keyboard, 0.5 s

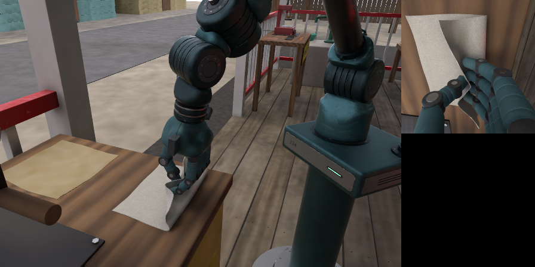R -35 356 507, -12 99 5, 92 13 -37, 0, tips 0 -9 145, 35 0 145, 12 3 148, -12 3 148, -35 -3 146. Camera 1215, 1 44 90, 100 -1 0

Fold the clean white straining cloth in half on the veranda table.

> a56 f6 w24 k2 l5
